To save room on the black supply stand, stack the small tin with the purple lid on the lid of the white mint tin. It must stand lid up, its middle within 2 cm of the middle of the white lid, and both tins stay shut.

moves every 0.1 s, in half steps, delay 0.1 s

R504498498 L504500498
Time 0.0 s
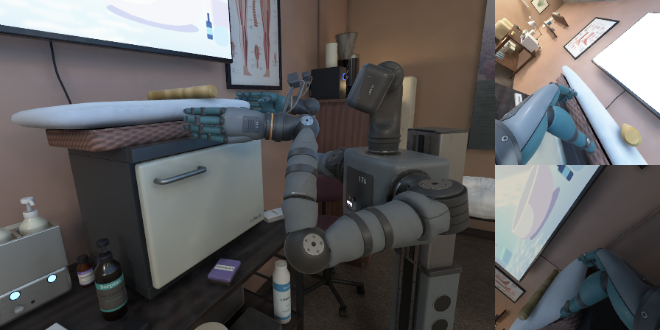C513 R502497482422497438439481577096t515488623i521606624m504606625r487607622l472604602e551562525 L477507409424494565564512576096t515512623i521394624m504394625r487393622l472396602e524564355

Lm500502500
Li498500500m500519499r500511501l500502501
Li496500500m500544485r500542494l502524507
Li495500500m502555462r502564467l506554496
Lm502542456r503551448l507561468
Li498500500m502518468r502524456l504538454
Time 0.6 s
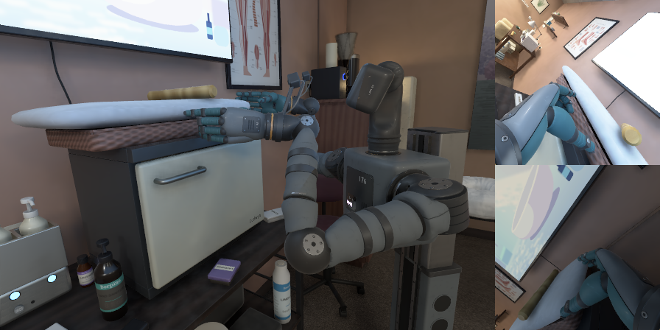C513 R502497482422497438439481577096t515488623i521606624m504606625r487607622l472604602e551562525 L477507409424494565564512576076t515512623i517395624m505447600r488449603l476437606e524564355

Lr501504479l502512463
Lm500501494l500500483
Li500501500m500500496r500499495l501500494
L508498494488504504500t500495501i500504501e506492477
L516498487469508509500i500504501e514490445
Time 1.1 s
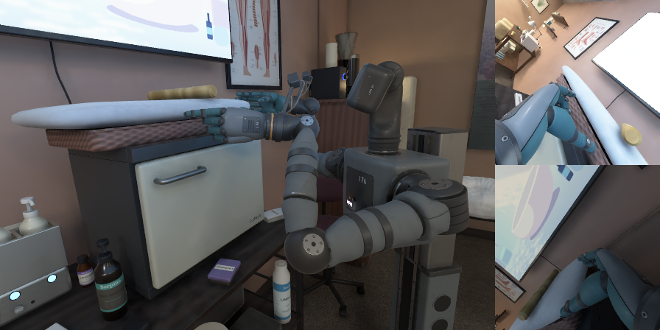C513 R502497482422497438439481577096t515488623i521606624m504606625r487607622l472604602e551562525 L477507409424495565564513576071t515512623i516396624m506456575r490460568l479461560e524564355

L530506480448512518500r500500499e528496420
L542520476434516525500e546506402
L544536477427516529500
L544550481427516533500
L540562490430516539500
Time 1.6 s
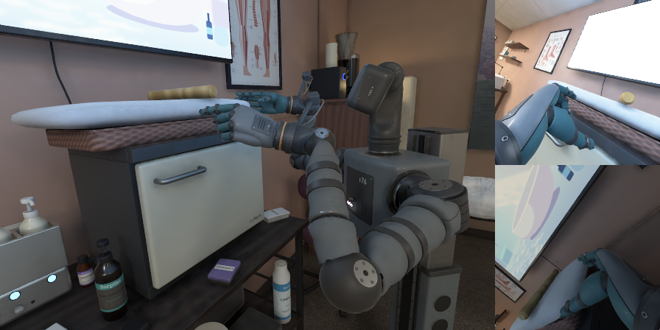C513 R502497482422497438439481577096t515488623i521606624m504606625r487607622l472604602e552562525 L486514404431518570563562546065t515507624i516399625m506456575r490460566l479461559e534564333

L535572498432514542500e586524426
L528576501433514544500e583514439
L521578505435516543500e574506452
L511582503434518541500
L504586500431518541500
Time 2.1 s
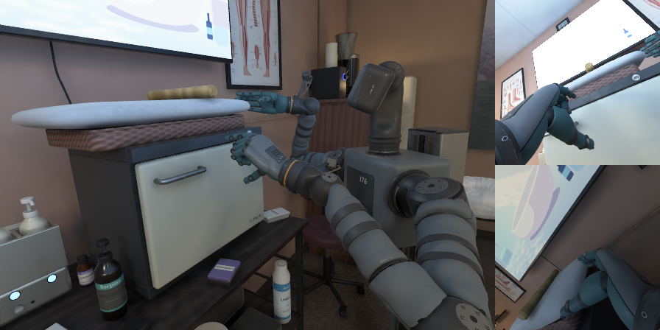C513 R502497482422497438439481577096t515488623i521606624m504606625r487607622l472604602e551562525 L493535404430534563532594486065t515507624i516399625m506456575r490460566l479461559e556569314

L499590494430518539500
L496592488431520536500
L494588485433522531500
L493582483436524524500e499430494
L493582486436524520500e485438506
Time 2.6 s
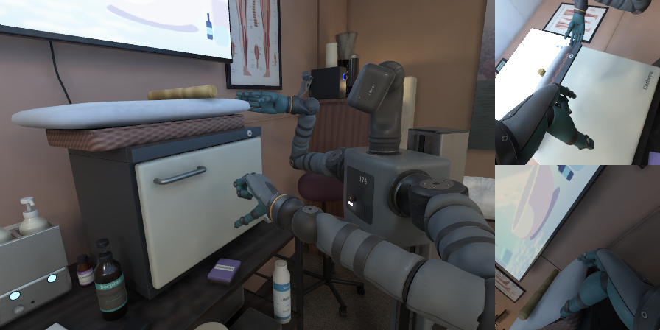C513 R502497482422497438439481577096t515488623i521606624m504606625r487607622l472604602e551562525 L492560401426545550493569428065t515507624i516399625m506456575r490460566l479461559e565559308

L494588492430526514500
L493586495430526509500
L491570496437518506500
L494552497450510504500
L498530496465506502500
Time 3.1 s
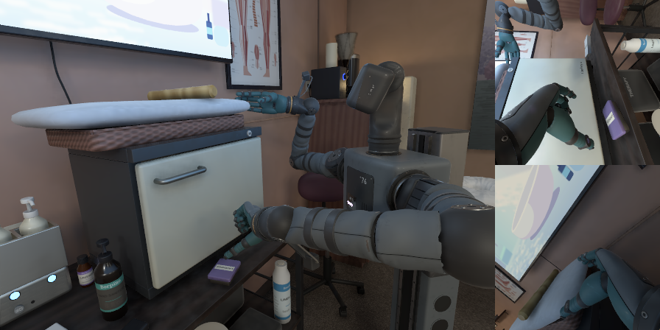C513 R502497482422497438439481577096t515488623i521606624m504606625r487607622l472604602e551562525 L489583399429563532470514406065t515507624i516399625m506456575r490460566l479461559e558540312

L500516496479502502500
hold
L504502498
hold
hold
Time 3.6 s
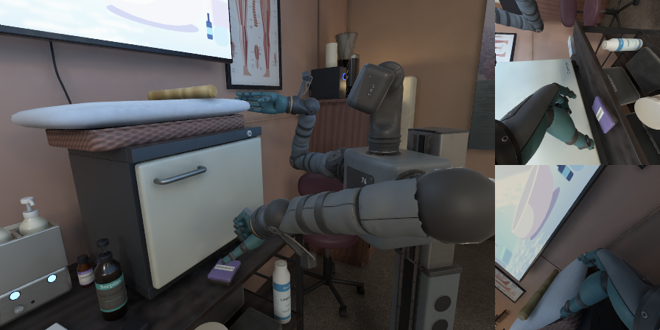C513 R502497482422497438439481577096t515488623i521606624m504606625r487607622l472604602e551562525 L488586398429566524468501405065t515507624i516399625m506456575r490460566l479461559e554531317

hold
hold
L504498500
hold
hold
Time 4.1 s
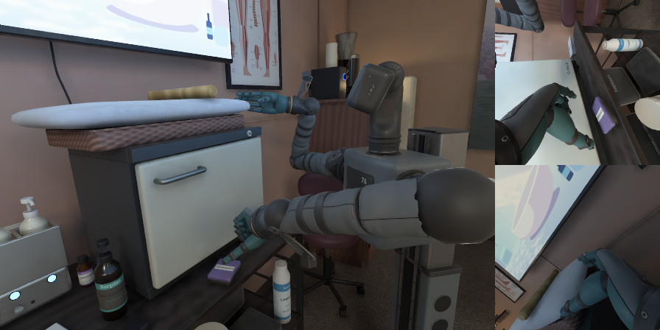C513 R502497482422497438439481577096t515488623i521606624m504606625r487607622l472604602e551562525 L489586398429566525468501405065t515507624i516399625m506456575r490460566l479461559e554531317

L496516502500502500500
L489536506t500505499i500496499
L480556508499500498500i500495499
L472566508
L479552507
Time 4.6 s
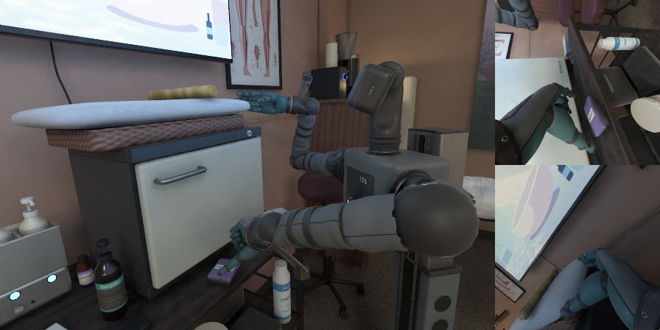C513 R502497482422497438439481577096t515488623i521606624m504606625r487607622l472604602e551562525 L485596400430567525468501405071t515512623i516395624m506456575r490460566l479461559e550535319

L488530504
L498512501
hold
hold
hold
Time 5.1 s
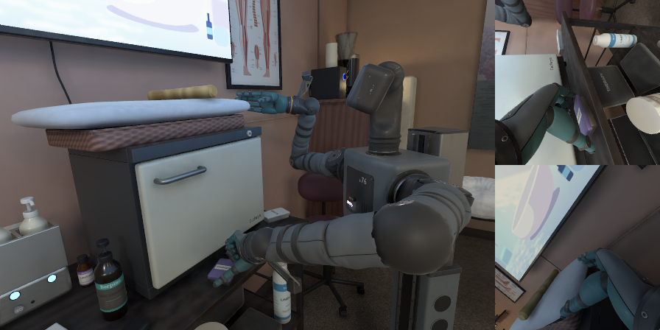C513 R502497482422497438439481577096t515488623i521606624m504606625r487607622l472604602e551562525 L482602401430567525468501405071t515512623i516396624m506456575r490460566l479461559e545541321

hold
hold
L501498497
hold
L501498497
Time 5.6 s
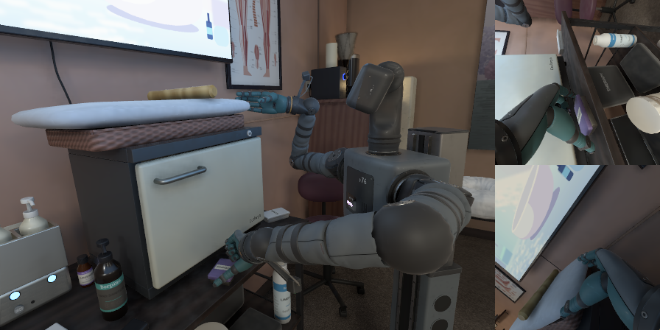C513 R502497482422497438439481577096t515488623i521606624m504606625r487607622l472604602e551562525 L482601401430567525468501405071t515512623i516396624m506456575r490460566l479461559e545541321

hold
hold
hold
L502502499t500491501i499505501
L502504499501500502500t500485501i499511501
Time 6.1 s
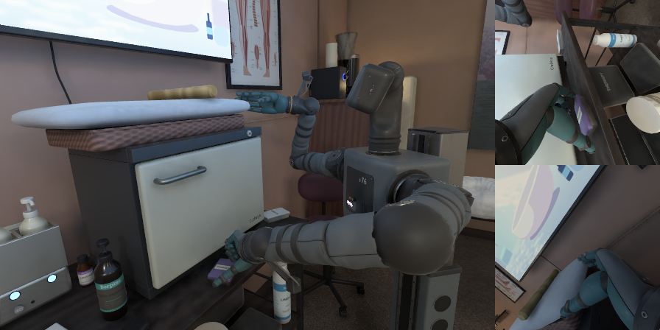C513 R502497482422497438439481577096t515488623i521606624m504606625r487607622l472604602e551562525 L482601400430567525468501405071t515512623i516396624m506456575r490460566l479461559e545541321

L500504500t500485501i500512501
L500504500t500495500i500508499
Lt500498500i500498499
Lt500492500i500504501m500500499r500500499
Lt501484501i501511502m500500497r500500497l500500498
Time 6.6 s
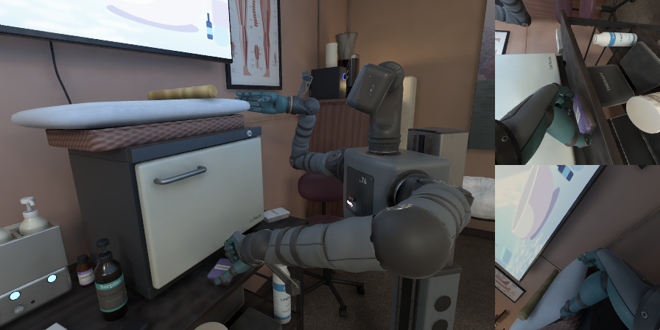C513 R502497482422497438439481577096t515488623i521606624m504606625r487607622l472604602e551562525 L481602401429566525468501405053t515499624i515406625m506456575r490460566l479461559e545542321

Lt501481500i501517502l501500497
Li501517501m500500497r500500497
Lt501481499i501519500m500500497r500500497l501499497
Lm500500497r500500497
Lm500500497r500500497l500500498
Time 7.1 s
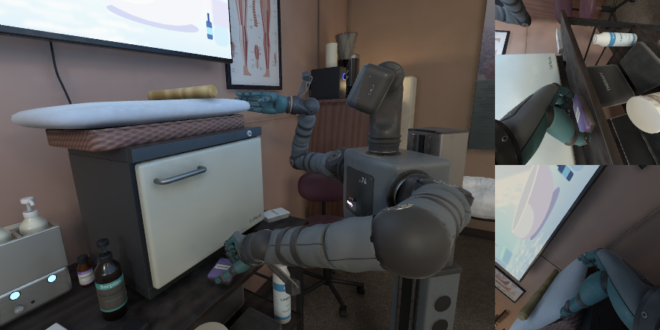C513 R502497482422497438439481577096t515488623i521606624m504606625r487607622l472604602e551562525 L481602401429566525468501405050t515496624i515407626m506456570r490460562l479461556e545542321

L504500498i501517501m500500497r500500497l500500498
hold
Li501518501m500500497r500499497l500499498
hold
Lm501500497
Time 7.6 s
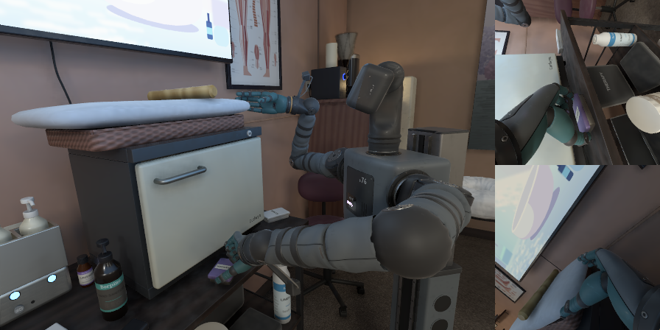C513 R502497482422497438439481577096t515488623i521606624m504606625r487607622l472604602e551562525 L481602401429566525468501405050t515496624i515406626m506456566r490460558l479460552e545542321

hold
L510498506m500499498r500499499l500499499
L524490519
R504500498 L539482532
L551476546r499499499l500499500
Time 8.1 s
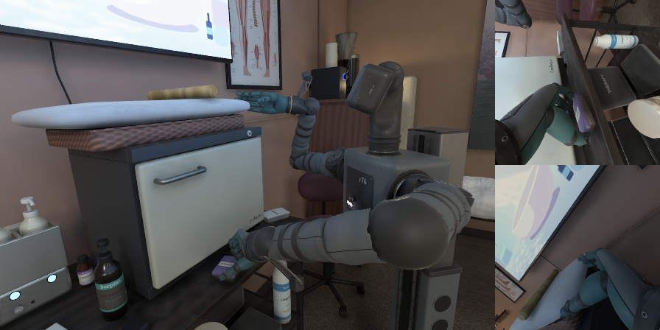C513 R502497482422497438439481577096t515488623i521606624m504606625r487607622l472604602e551562525 L485601404429566525468501405050t515496624i515406626m506455563r490458557l478459551e545540321

L561476556500502500500
L569476563500506500500
L572478569500510500500
L570480569500512500500
L569482572502514499500
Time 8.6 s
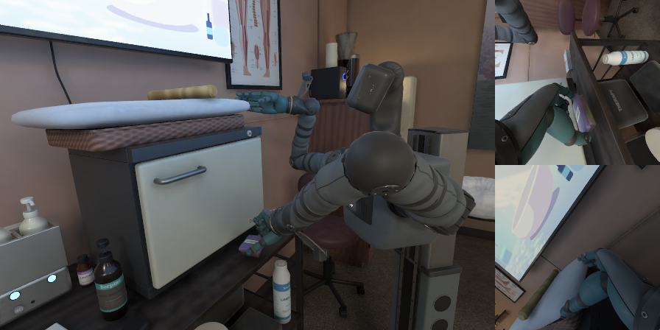C513 R502497482422497438439481577096t515488623i521606624m504606625r487607622l472604602e551562525 L502595421431566528463500407050t515496624i515406626m506455563r490458556l478458551e542523334

L566482574502516499500e485462571
L562482576501518502500e486466577
L562484580501520502500
L559486582500522500500
L552486583502524499500
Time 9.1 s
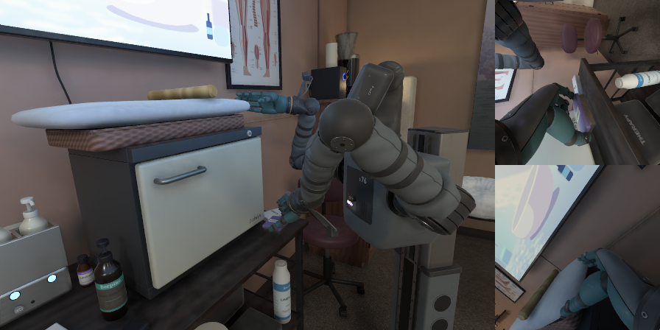C513 R502497482422497438439481577096t515488623i521606624m504606625r487607622l472604602e551562525 L520591443436566539448500415050t515496624i515406626m506455563r490458556l478458551e538512354

L543486586502526499500
L531490590500526500500
L511494594501524502500
L488498594503522501500
L473504582502516499500t502482500i500519501r500499500
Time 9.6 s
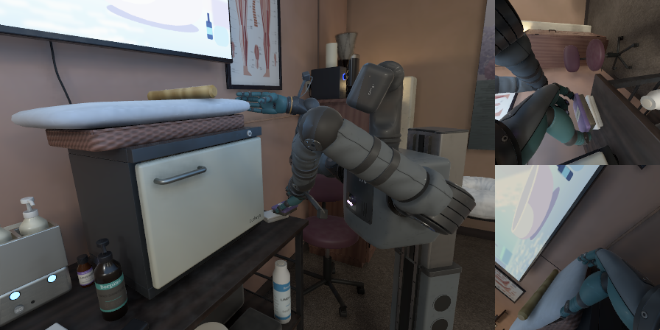C513 R502497482422497438439481577096t515488623i521606624m504606625r487607622l472604602e551562525 L528589469447566553430500429050t515496624i515406626m506455563r490458556l478458551e534515372

L467508562
L473510543501504502500
L484510526
L493508513
L497504504502500499500
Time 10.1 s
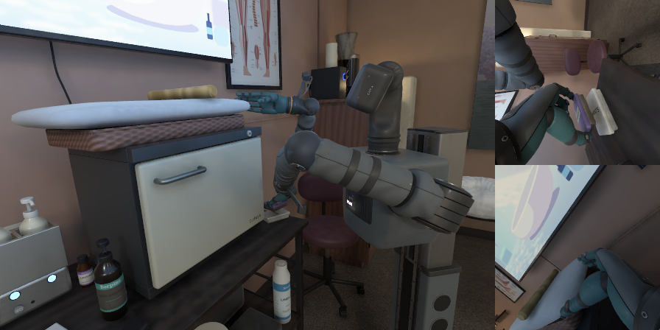C513 R502497482422497438439481577096t515488623i521606624m504606625r487607622l472604602e551562525 L521591483450566556425501433050t516496625i514407626m506455563r490457556l478458551e528526383

hold
hold
Lt499481499
hold
L504508498501500502500
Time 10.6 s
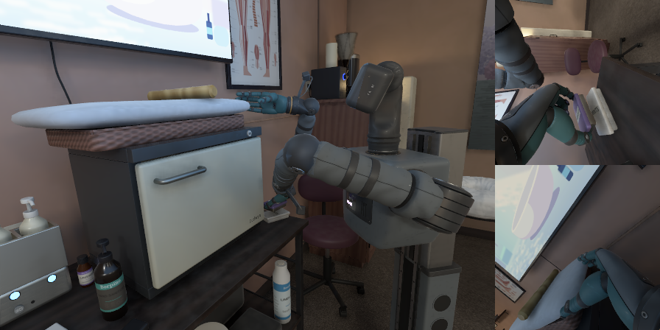C513 R502497482422497438439481577096t515488623i521606624m504606625r487607622l472604602e551562525 L521592484451566557425501433050t516496625i514407626m506455563r490457556l478458551e528528383

L503518501
L503520501
L500516500499500503500
L502512499
L504506498
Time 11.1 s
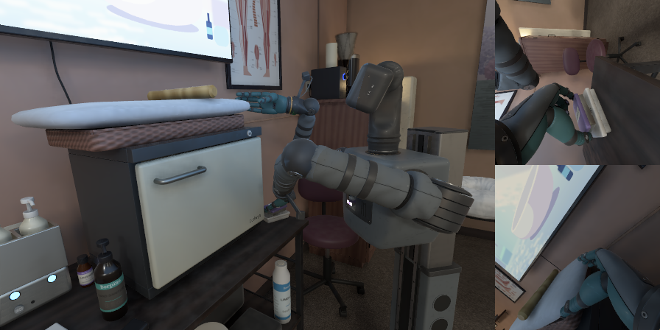C513 R502497482422497438439481577096t515488623i521606624m504606625r487607622l472604602e551562525 L520596484450566556425500433050t515496624i514407626m506455563r490457556l478458551e527530384

L504502498
hold
hold
Lt500484500i501515501
L501496497t500494500i501506501
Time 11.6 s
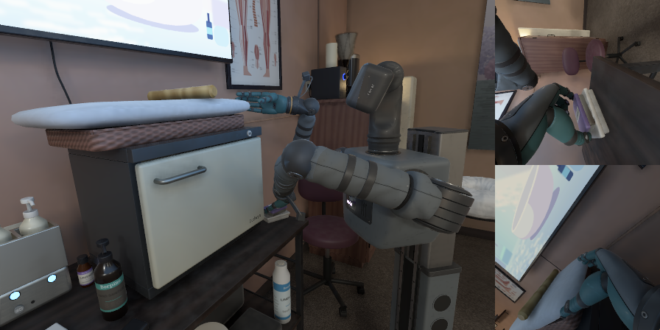C513 R502497482422497438439481577096t515488623i521606624m504606625r487607622l472604602e551562525 L521597484450565556425500433050t515496624i514407626m506455563r490457556l478458551e527531385

Lt500501500i500499500
L504494498t500501500
L506486495t500501500i499499500
L511474490t500502500i500498500
L518452482t500505500i500496500m500500501
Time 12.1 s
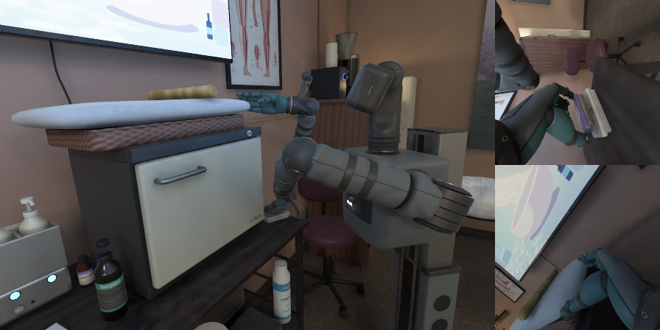C513 R502497482422497438439481577096t515488623i521606624m504606625r487607622l472604602e551562525 L521595484450566556425500433054t515498624i514404626m506455563r490457556l478458551e527530384

L525434474t500509500i501494499m500501505r500500503l500500503
L531426468t500507500i500497500m500502507r500502506l501502505
L532428465m500502508r500501504l501503504
L529442469m500500506r500503504l501502504
L524456476i500501500m500499504r500502504l501501503
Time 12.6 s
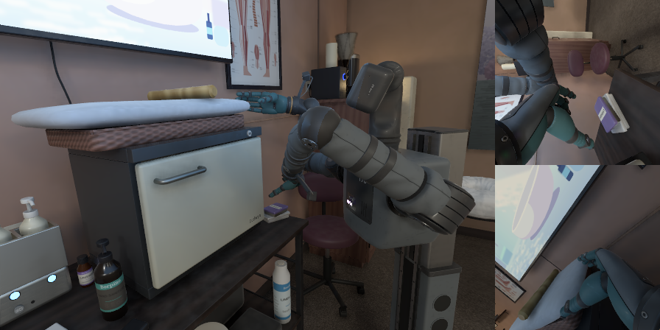C513 R502497482422497438439481577096t515488623i521606624m504606625r487607622l472604602e551562525 L528577476450565557425500433064t515507624i515399625m506457571r490459561l479460556e534515376

L513476486
L506492495l500500502
Lm500500501r500499501
Lr500499501
hold
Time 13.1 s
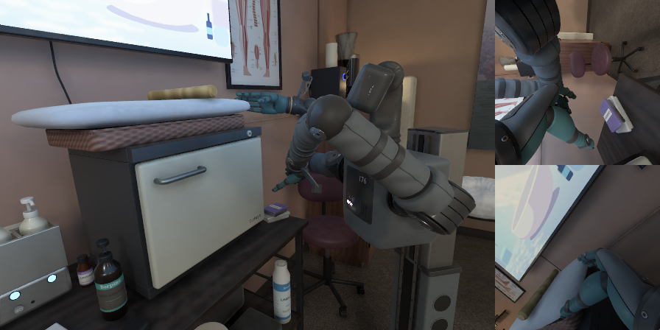C513 R502497482422497438439481577096t515488623i521606624m504606625r487607622l472604602e551562525 L530572474450566556425500433064t515507624i515400625m506456574r490460565l479461559e538510372

hold
hold
hold
hold
hold
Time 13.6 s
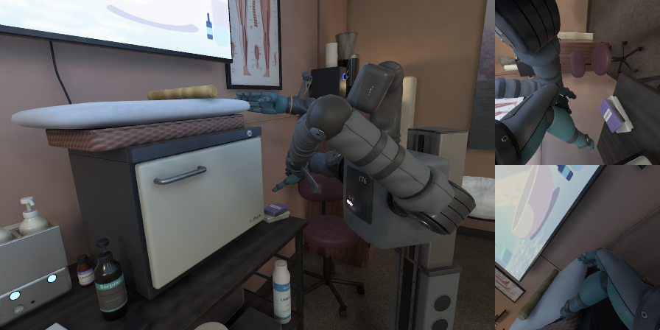C513 R502497482422497438439481577096t515488623i521606624m504606625r487607622l472604602e551562525 L530572474450566556425500433064t515507624i515400625m506456574r490460566l479461559e537510372

hold
hold
hold
hold
hold
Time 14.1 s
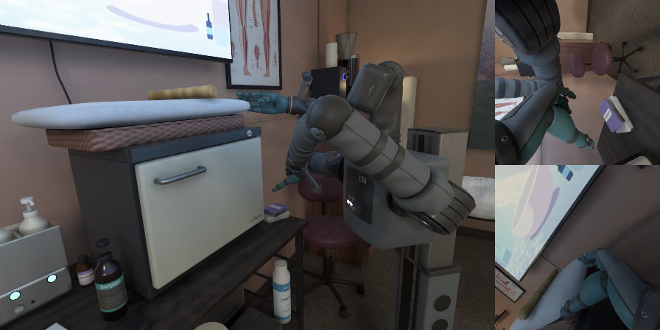C513 R502497482422497438439481577096t515488623i521606624m504606625r487607622l472604602e551562525 L530573474450566556425500433064t515507624i515400625m506456574r490460566l479461559e537510372

hold
hold
hold
hold
hold
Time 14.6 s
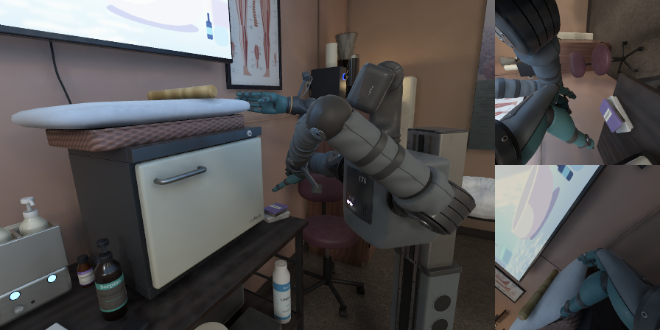C513 R502497482422497438439481577096t515488623i521606624m504606625r487607622l472604602e551562525 L530573474450566556425500433064t515507624i515400625m506456574r490460566l479461559e537510372

done
